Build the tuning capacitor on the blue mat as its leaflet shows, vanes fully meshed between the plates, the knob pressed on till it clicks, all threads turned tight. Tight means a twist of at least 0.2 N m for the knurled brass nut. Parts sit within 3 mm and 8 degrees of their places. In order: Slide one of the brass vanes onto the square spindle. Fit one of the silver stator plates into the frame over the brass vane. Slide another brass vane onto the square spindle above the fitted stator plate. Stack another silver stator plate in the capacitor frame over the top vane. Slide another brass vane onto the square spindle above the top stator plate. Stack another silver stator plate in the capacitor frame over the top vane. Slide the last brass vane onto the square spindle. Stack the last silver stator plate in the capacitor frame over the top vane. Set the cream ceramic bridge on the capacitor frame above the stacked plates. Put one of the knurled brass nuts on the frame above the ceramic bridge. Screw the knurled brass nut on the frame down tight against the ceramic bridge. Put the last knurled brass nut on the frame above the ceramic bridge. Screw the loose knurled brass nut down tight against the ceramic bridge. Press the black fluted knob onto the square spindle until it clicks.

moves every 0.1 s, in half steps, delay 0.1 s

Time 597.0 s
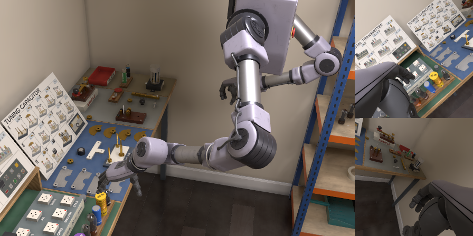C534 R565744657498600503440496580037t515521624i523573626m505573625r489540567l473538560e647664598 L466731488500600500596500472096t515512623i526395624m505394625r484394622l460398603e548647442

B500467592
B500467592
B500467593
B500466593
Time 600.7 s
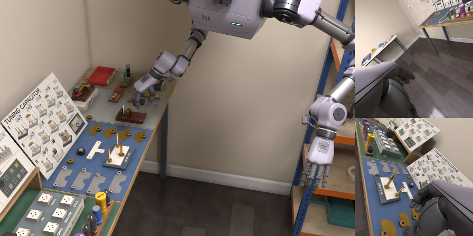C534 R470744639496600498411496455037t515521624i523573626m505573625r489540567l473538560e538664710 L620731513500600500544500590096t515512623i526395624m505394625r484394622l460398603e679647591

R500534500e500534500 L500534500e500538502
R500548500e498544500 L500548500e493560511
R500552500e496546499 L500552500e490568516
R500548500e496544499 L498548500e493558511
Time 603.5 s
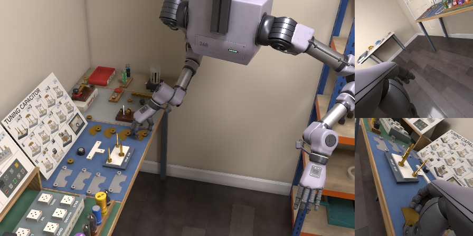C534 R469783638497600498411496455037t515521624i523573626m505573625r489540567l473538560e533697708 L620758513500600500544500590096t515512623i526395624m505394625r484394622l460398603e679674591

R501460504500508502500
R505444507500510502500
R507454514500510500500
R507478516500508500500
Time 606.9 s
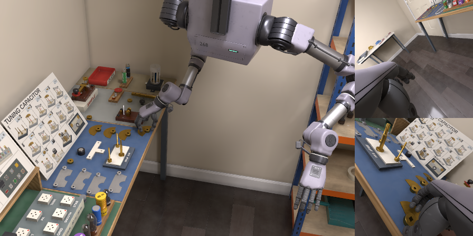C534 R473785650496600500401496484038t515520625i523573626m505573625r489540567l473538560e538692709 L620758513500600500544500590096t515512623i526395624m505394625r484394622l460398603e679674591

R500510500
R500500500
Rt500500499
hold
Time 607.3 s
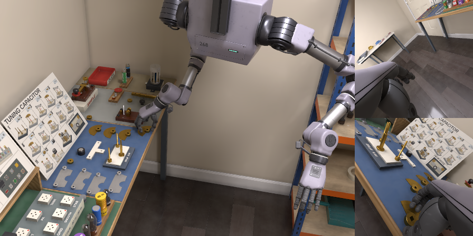C534 R473785650496600500401496484038t515520625i523573626m505573625r489540567l473538560e537693709 L620758513500600500544500590096t515512623i526395624m505394625r484394622l460398603e679674591

hold
hold
hold
R504500501
Rt500501500i500497499m500499500
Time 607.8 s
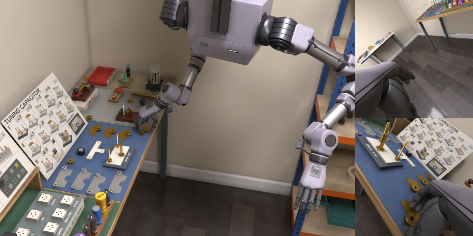C534 R473785649496600500401496484038t515520624i523573626m505573625r489540567l473538560e537693709 L620758513500600500544500590096t515512623i526395624m505394625r484394622l460398603e679674591

R504500501t500504500i499493499m500495500
Rt500508500i499490499m500492500
Rt500510500i499490500m500489500
Rt500510500i500497500m500495500
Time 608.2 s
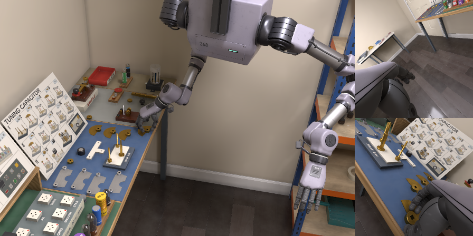C534 R474785650496600500401496484026t515525624i522565625m505567625r489540567l473538560e538693709 L620758513500600500544500590096t515512623i526395624m505394625r484394622l460398603e679674591

Rt500499500i500501500m500495500
Rt501502499i500498499m500499499r500500499
Rt501507498i500494499m500496498r500500497l500500498
Rt501511497m500496498
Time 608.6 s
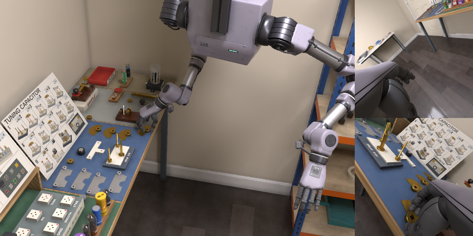C534 R474785650496600500401496484021t515527624i522564625m505563625r489540566l473538559e538693709 L620758513500600500544500590096t515512623i526395624m505394625r484394622l460398603e679674591

Rt501508498i500496499m500497499r500500497l500500497
Rt501509498i500495499m500496499r500500497
Rt501509498m500495498r500500497l500500498
Rt501510498r500500497l500500498
R500498500i500494498r500500497l500500498
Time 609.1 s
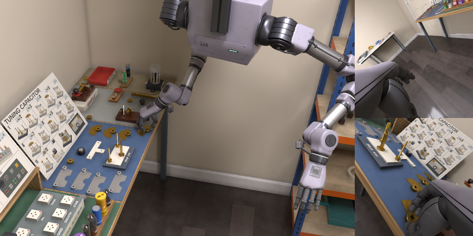C534 R474785650496600500401496484020t515528624i522563625m505563625r489540562l473538556e538693709 L620758513500600500544500590096t515512623i526395624m505394625r484394622l460398603e679674591

R498486498t501511497l500500498
R495470493498498500500r500501497l500501498
R483450474498494500500t501512497l500501498
R469436454500490500500i499493498m500494498l500501498
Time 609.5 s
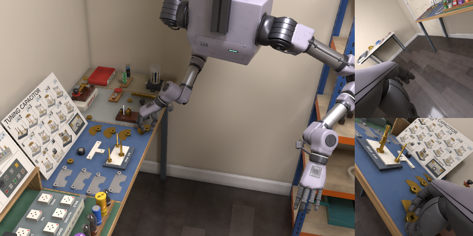C534 R473781649496600499402496483019t515528624i522562625m505562625r488541558l473538553e539691709 L620758513500600500544500590096t515512623i526395624m505394625r484394622l460398603e679674591

R459432436502488500500t501513497r500501499
R453434428500488500500l500501499
R453436428500490500500r500501499l500501499
R451436427502490502500r500501499
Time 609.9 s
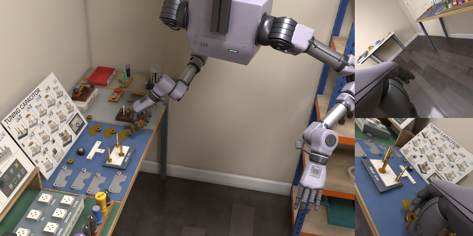C534 R466769637496600499403496476019t515528624i522562625m505562625r488542557l473539552e539696705 L620758513500600500544500590096t515512623i526395624m505394625r484394622l460398603e679674591

R451436426502490502500
R451438424500488500500
R453450418500488500500
R458470411500488500500
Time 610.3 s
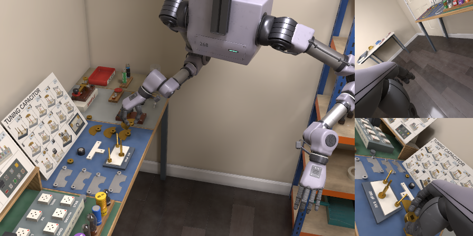C534 R456756622496600499405496469019t515529624i522562625m505562625r488543556l472540551e532708694 L620758513500600500544500590096t515512623i526395624m505394625r484394622l460398603e679674591

R470498405500490500500
R479518409500490500500
R487524429500492500500
R492518455
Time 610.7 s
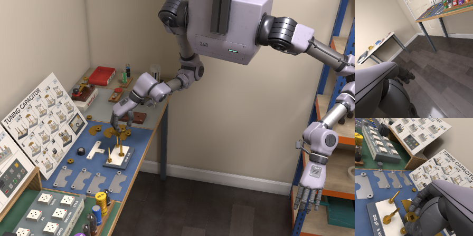C534 R450754603496600499408496462019t515529624i522562625m505562625r488543556l472540551e524720676 L620758513500600500544500590096t515512623i526395624m505394625r484394622l460398603e679674591

R496510481500498502500
hold
R500500500
hold
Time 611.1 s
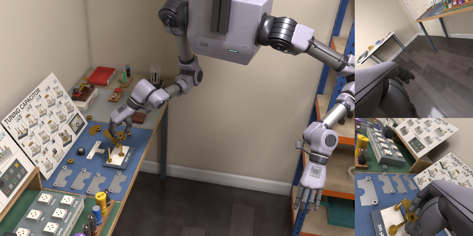C534 R449757597496600498409495459019t515529624i522562625m505562625r488543556l472540551e524721671 L620758513500600500544500590096t515512623i526395624m505394625r484394622l460398603e679674591

R498502500
R500512500
R500524502
R500538500
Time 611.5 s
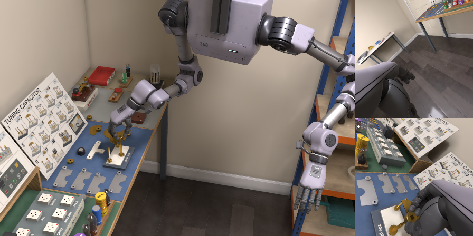C534 R449758597496600499409495459019t515529624i522562625m505562625r488543556l472540551e523721671 L620758513500600500544500590096t515512623i526395624m505394625r484394622l460398603e679674591

R500548500
R500554500
R500554500
R500554500
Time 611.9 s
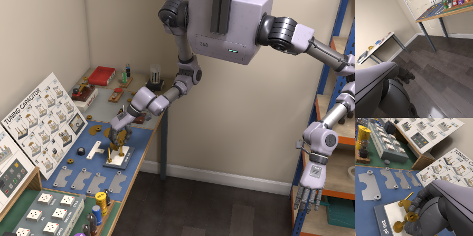C534 R449767597496600499409495459019t515528624i522562625m505562625r488543556l472540551e522721673 L620758513500600500544500590096t515512623i526395624m505394625r484394622l460398603e679674591

R500550500
R500536500
R500524500t501510497i500494498m500496498
R500512500t500503499i500498499m500499499
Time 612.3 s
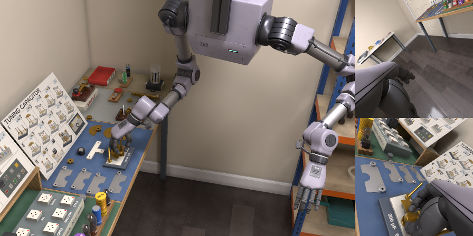C534 R449777597495600499409495459019t515528624i522562625m505562625r488543556l472540551e520722674 L620758513500600500544500590096t515512623i526395624m505394625r484394622l460398603e679674591

Rt500499500i500501500m500501500
hold
R500500500t500499500i500501500m500501500
Ri500501500m500501500
Rt500497500i500503500m500503500
Rt500495500i501506500m500507500r500499503l500499502
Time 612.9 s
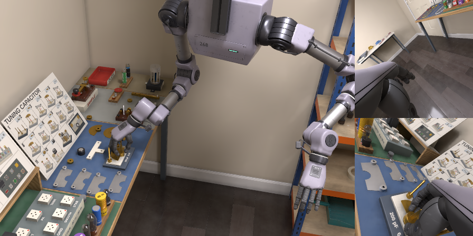C534 R449779597495600498409495459023t515526624i522564625m505564625r488543556l472540551e520722674 L620758513500600500544500590096t515512623i526395624m505394625r484394622l460398603e679674591

Rm500506500r500498506l500499504
Rt500498500i500504500r500498508l501498505
Rl500499505
Rt501501500r500500504l500499504
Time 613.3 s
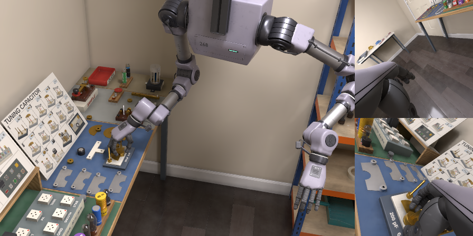C534 R449779597495600498409495459033t514522624i523570625m505570625r489541561l473538555e520722674 L620758513500600500544500590096t515512623i526395624m505394625r484394622l460398603e679674591

Rr500500503l500500503
hold
Rl500500501
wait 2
R500484500500498498500
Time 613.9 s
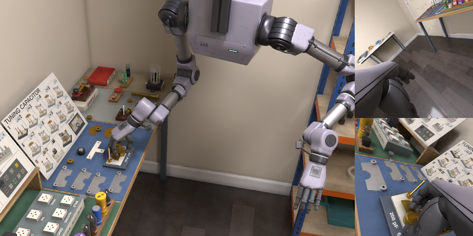C534 R449779597495600498409495459033t515523624i523570625m505571625r489540566l473538559e520722674 L620758513500600500544500590096t515512623i526395624m505394625r484394622l460398603e679674591

R500462500500496498500
R500428500500492500500
R501408496500488500500t500501500i500499500m500498500
R499422475500480500500t500504500i500496500m500495500
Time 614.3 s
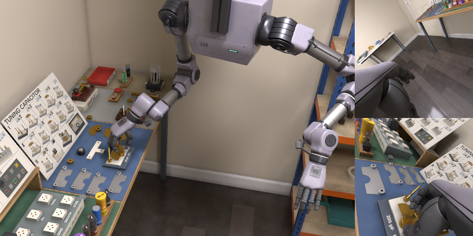C534 R449771597496600498410496457033t515523624i523570625m505571625r489540566l473538559e521721674 L620758513500600500544500590096t515512623i526395624m505394625r484394622l460398603e679674591

R499456451500472500500
R498500428500464502500t500504500i500496500
R498532416498460502500i500499500
R498554416498460500500t500507499i500497500m500497499r500500498l500500499
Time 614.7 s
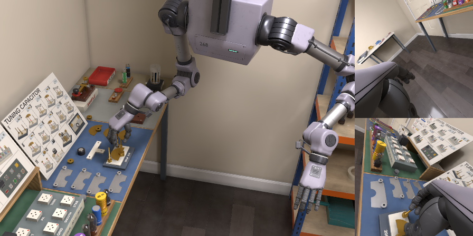C534 R449761588496600497420495441025t515526624i522567625m505566625r489540566l473538559e519723668 L620758513500600500544500590096t515512623i526395624m505394625r484394622l460398603e679674591

R498558428498464500500t500501500i500499500m500499500r500499500l500500501
R500552447498470502500t500503500i500498500m500498500r500499500l500501500
R501538467498480502500t500497501i500501500m500501501r500500501l500500501
R501522486m500501500
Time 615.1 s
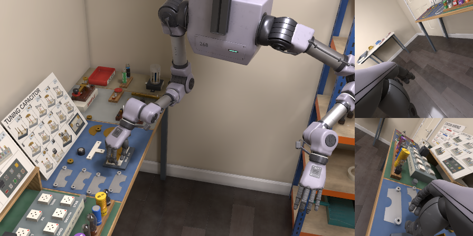C534 R449772573496600496437494422020t515530624i522565625m505564625r489540566l473538560e513726660 L620758513500600500544500590096t515512623i526395624m505394625r484394622l460398603e679674591

hold
hold
hold
R500512500
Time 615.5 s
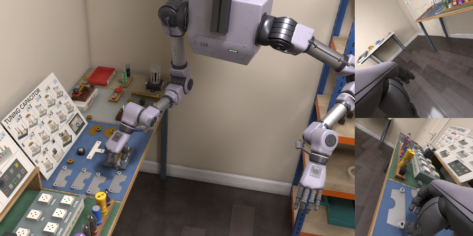C534 R449775571496600495440494420023t515528625i522566625m505565625r489540566l473538560e512726659 L620758513500600500544500590096t515512623i526395624m505394625r484394622l460398603e679674591

R500524500500498500500
R502536500
R502544500
R502540500
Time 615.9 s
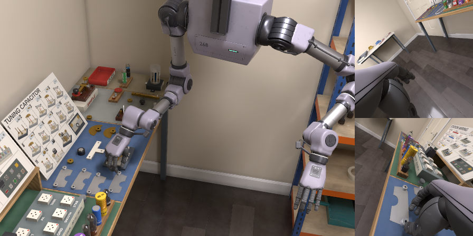C534 R449780571496600495441494419023t515528625i522566625m505565625r489540566l473538560e511726659 L620758513500600500544500590096t515512623i526395624m505394625r484394622l460398603e679674591

R502530500
R500516502
hold
Rt499500500
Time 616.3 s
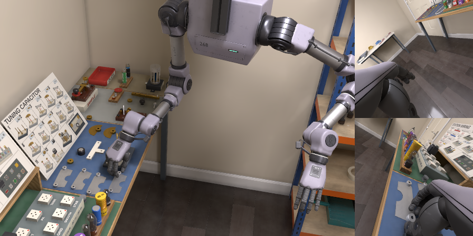C534 R449785571496600495441494419022t516528625i522566625m505565625r489540566l473538560e511726659 L620758513500600500544500590096t515512623i526395624m505394625r484394622l460398603e679674591

R502502500t499502500i500499500m500499500
Rt499505500i500496500m500496500
Rt500505500
Rt500506500i500495500m500495500
Rt500506500i500495500m500495500
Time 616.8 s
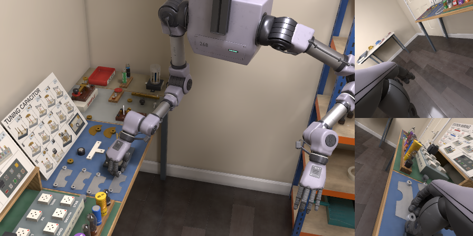C534 R449785571496600495441494419017t515531625i522563625m505562625r489540566l473538560e511726659 L620758513500600500544500590096t515512623i526395624m505394625r484394622l460398603e679674591

Rt500506499i500495500m500495500
Rt500501499i500495500m500501500
Rt500507498i500499499m500498499l500500499
Rt501512497i500497499m500496498r500500498l500500498
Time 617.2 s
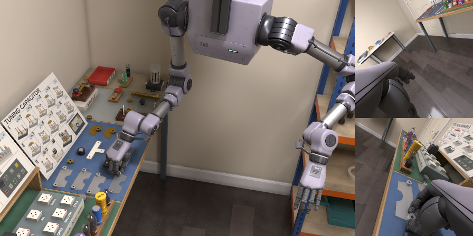C534 R449785571496600495441494419012t515532625i521559626m505560626r489540566l473538560e511726659 L620758513500600500544500590096t515512623i526395624m505394625r484394622l460398603e679674591

Rt502516495i500495498m500493497r500500497l500500497
hold
Ri499493498m500492497r500500497l500500498
Rt501513496r500500497l500500498
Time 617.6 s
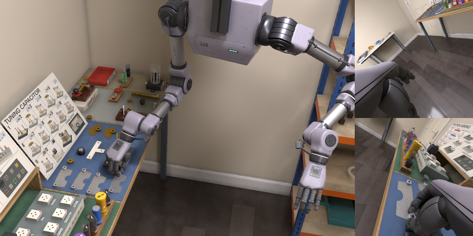C534 R449785571496600495441494419010t515535624i522559626m505560625r489540563l473538557e511726659 L620758513500600500544500590096t515512623i526395624m505394625r484394622l460398603e679674591

Ri499493497l500500498
Rr500500497l500500498
R500498500
R500486500t501510498i500496499m500494498r500501497l500501498
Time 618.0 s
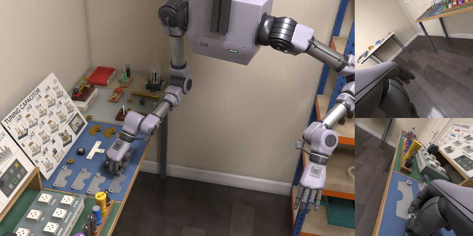C534 R449785571496600495441494419009t515535624i521559625m505560625r489540560l473538555e511726659 L620758513500600500544500590096t515512623i526395624m505394625r484394622l460398603e679674591

R500468500l500501498
R498438502498502498500t501510497r500501498l500501498
R498416508497502497500m500494497r500501498l500501498
R493412533
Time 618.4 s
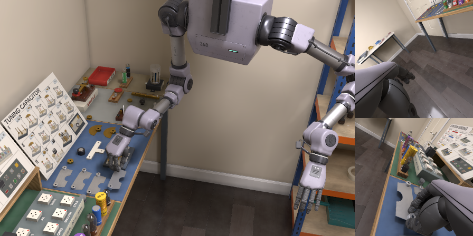C534 R449776572497600494440494420010t515535625i522559625m505560626r488541557l473539552e512726659 L620758513500600500544500590096t515512623i526395624m505394625r484394622l460398603e679674591

R490420561496500499500t501512497i500494498m500493497r500501499l500501499
R489436586497502497500t501513496i499493498m500492497r500501500l500501499
R487446595495502497500t501514496
R486454599
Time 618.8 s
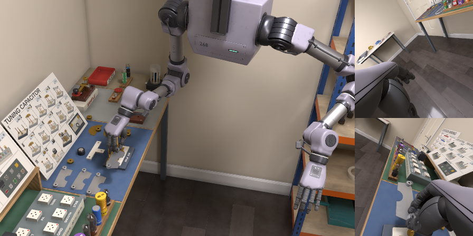C534 R447760587499600491439492421010t515535625i521559626m505560626r488543556l472540551e505722679 L620758513500600500544500590096t515512623i526395624m505394625r484394622l460398603e679674591

R486460599496500499500
R486482599496502499500m500492496
R487506593497502497500
R493520566
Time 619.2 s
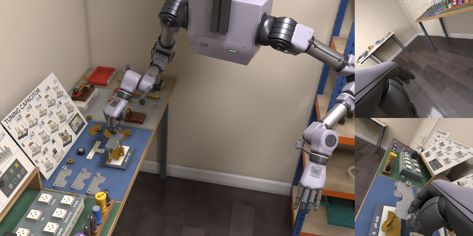C534 R444755605499599489439490422009t515535625i521559626m505560626r488543556l472540551e491709703 L620758513500600500544500590096t515512623i526395624m505394625r484394622l460398603e680674591

R498522538498500500500
R500516516498500500500
hold
hold
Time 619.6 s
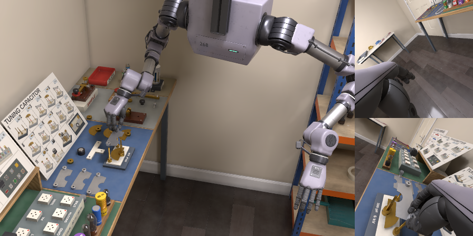C534 R444759613500599488439490422009t515535625i521559626m505560625r488543556l472540551e483697714 L620758513500600500544500590096t515512623i526395624m505394625r484394622l460398603e679674591

hold
hold
R500504500
R500510498
R500512498500500498500
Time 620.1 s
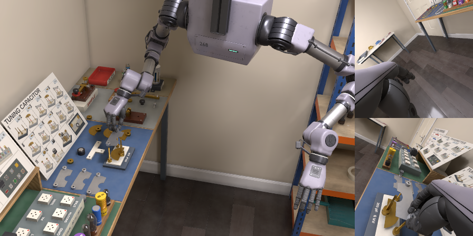C534 R443759613500599488439490422009t515535625i521559626m505560625r488543556l472540551e483697714 L620758513500600500544500590096t515512623i526395624m505394625r484394622l460398603e679674591

R500512498
R498512498
R500512498
R502512500
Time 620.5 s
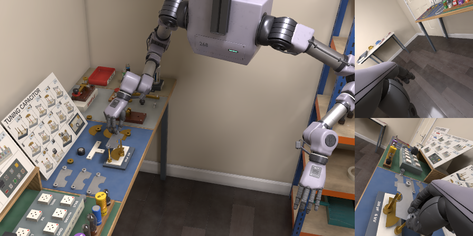C534 R443762612501599488439491422009t515535625i521558626m505559625r488543556l472540551e485700712 L620758513500600500544500590096t515512623i526395624m505394625r484394622l460398603e679674591

R500510500
R500506500
hold
hold
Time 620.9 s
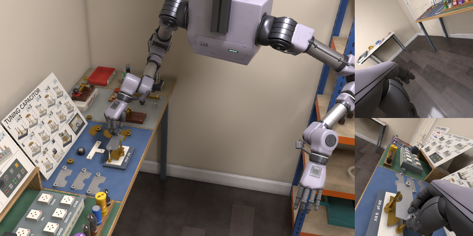C534 R444763612501599488439491422009t515535625i521558625m505559625r488543556l472540551e487701712 L620758513500600500544500590096t515512623i526395624m505394625r484394622l460398603e679674591

R500500500
R500504500502500500500
R498508500
R498510500504500499500
R498512500
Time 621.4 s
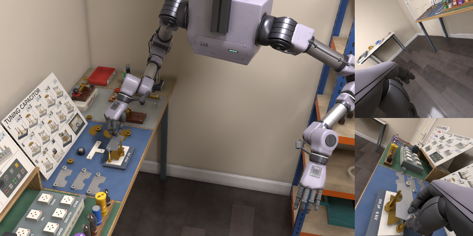C534 R444765612501599489439492422009t515535625i521558625m505559625r488543556l472540551e488702711 L620758513500600500544500590096t515512623i526395624m505394625r484394622l460398603e679674591

R500512498502498498500
R500512500
R500512500
R500512500
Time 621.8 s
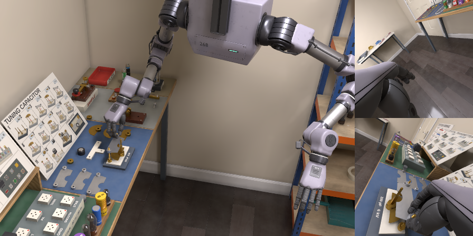C534 R443767612502600491439494421009t515535625i521558625m505559625r488543556l472540551e488703710 L620758513500600500544500590096t515512623i526395624m505394625r484394622l460398603e679674591

R500512500
R500510500
R500512500
R500512500
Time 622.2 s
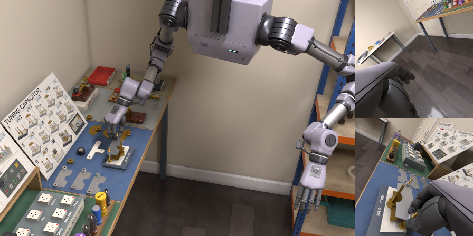C534 R443769612502600491439494421009t515535625i521558625m505559625r488543556l472540551e490704708 L620758513500600500544500590096t515512623i526395624m505394625r484394622l460398603e679674591

R500512500
R500512500
R500512500
R500512500
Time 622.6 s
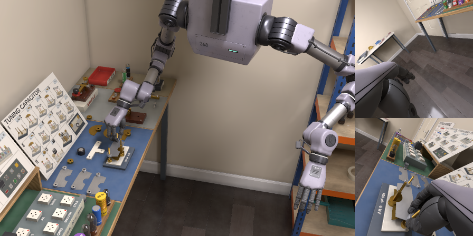C534 R444772612502600491439494421009t515535625i521558625m505559625r488543556l472540551e491706707 L620758513500600500544500590096t515512623i526395624m505394625r484394622l460398603e679674591

R500512500
R500512500
R500510500
R500510500
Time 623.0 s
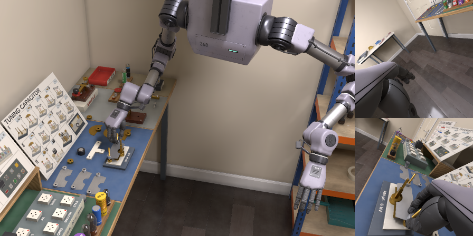C534 R444775612502600491439494421009t515535625i521558625m505559625r488543556l472540551e492707706 L620758513500600500544500590096t515512623i526395624m505394625r484394622l460398603e679674591

R500512500
R500512500t501510497i500495498m500495498
Rt500503499i500499499m500498499
R500502500t500499500i500501500m500501500
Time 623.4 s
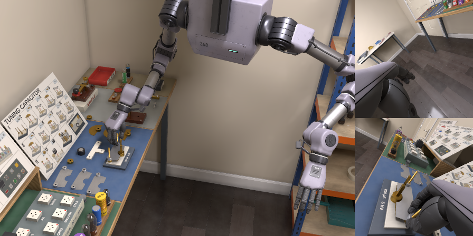C534 R444777612502600491439494421010t515534625i521558625m505560625r488543556l472540551e493708705 L620758513500600500544500590096t515512623i526395624m505394625r484394622l460398603e679674591

hold
Rt500499500i500501500m500501500
Ri500501500m500501500
Rt500497500i500503500m500503500
Rt500493500i501506500m500507500r500499503l500499503
Rt500494500m500506500r500499505l501498505
